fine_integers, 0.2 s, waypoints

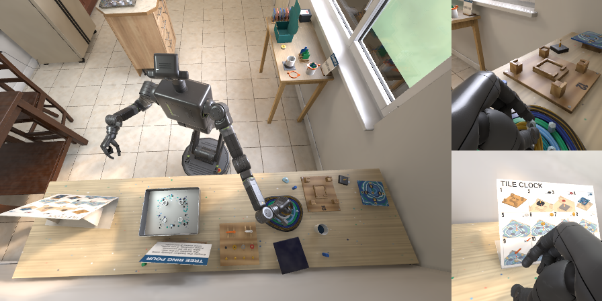R 418 -326 176, 49 48 -72, 87 -28 41, 14, tips 15 26 125, 15 67 125, 7 43 74, -10 40 66, -21 39 59. L 337 781 87, -2 66 -75, 98 -15 -16, 0, tips 15 -36 124, 16 -57 126, 7 -45 63, -10 -43 56, -22 -42 51. Base. Camera 560 484 1154, -38 -16 -91, -35 94 -2
41802,-32592,17579,-21850,-18574,-11473,1370,1488,2637,12457,1488,6670,12529,661,4344,7387,-990,4010,6582,-2141,3870,5916,33733,78131,8715,-19499,-15707,-5707,18,1476,-3559,12389,1586,-5658,12596,673,-4497,6310,-1023,-4280,5599,-2203,-4218,5059,0,0,0

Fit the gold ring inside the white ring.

41812,-32597,17586,-21847,-18582,-11490,1385,1498,2571,12430,1480,6675,12524,648,4358,7374,-992,4014,6598,-2118,3871,5917,33707,78155,8674,-19526,-15710,-5728,26,1634,-4925,11909,1792,-4252,12092,671,-4501,6306,-1058,-4228,5582,-2165,-4218,5048,9,-5,-1
